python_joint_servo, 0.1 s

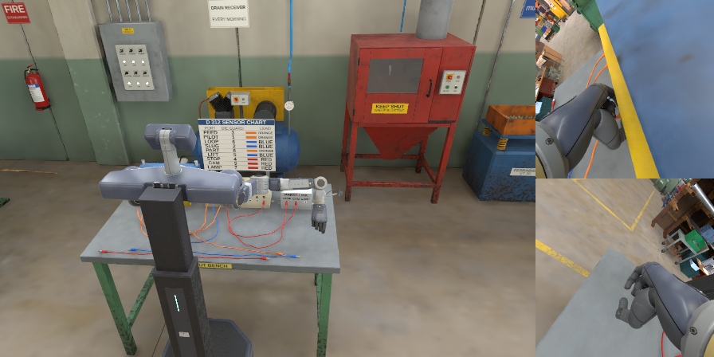R joints 21 70 81 58 -105 -93 101, 282 -615 77, 1 -2 -100, -100 -3 0, 9, tips 17 30 106, 18 64 108, 6 44 74, -10 41 66, -21 39 59. L joints -45 79 105 74 -114 -62 78, 517 250 42, 3 -10 -99, 12 -99 10, 1, tips 17 -36 105, 20 -58 106, 7 -45 62, -10 -43 56, -22 -41 51. Torso joints 639. Base. Camera -1164 -545 1232, 85 12 -51, 12 -99 -3
right.servo_j([0.371, 1.223, 1.408, 1.008, -1.825, -1.619, 1.765])
right.gripper.move(0.009)
right.move_thumb(0.017, 0.030, 0.106)
right.move_index(0.018, 0.064, 0.108)
right.move_middle(0.006, 0.044, 0.074)
right.move_ring(-0.010, 0.041, 0.066)
right.move_little(-0.021, 0.039, 0.059)
left.servo_j([-0.780, 1.373, 1.829, 1.294, -1.998, -1.078, 1.357])
left.gripper.move(0.001)
left.move_thumb(0.017, -0.036, 0.105)
left.move_index(0.020, -0.058, 0.106)
left.move_middle(0.007, -0.045, 0.062)
left.move_ring(-0.010, -0.043, 0.056)
left.move_little(-0.022, -0.041, 0.051)
torso.move(0.639)
base.move(0.000, 0.000, 0.000)

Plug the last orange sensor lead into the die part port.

right.servo_j([0.373, 1.223, 1.407, 1.000, -1.826, -1.621, 1.772])
right.move_little(-0.022, 0.039, 0.059)
left.servo_j([-0.766, 1.374, 1.818, 1.260, -2.002, -1.081, 1.365])
left.gripper.move(0.000)
left.move_thumb(0.020, -0.052, 0.095)
left.move_index(0.021, -0.042, 0.096)
left.move_middle(0.007, -0.044, 0.063)
left.move_ring(-0.011, -0.042, 0.056)
left.move_little(-0.021, -0.041, 0.051)
